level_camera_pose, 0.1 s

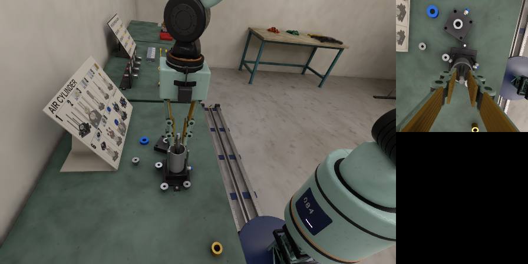R -12 409 448, 0 100 0, 99 0 15, 27. Camera 1433, 8 64 76, 99 -12 0
R497602362500600500599500515027

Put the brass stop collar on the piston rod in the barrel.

R497601362
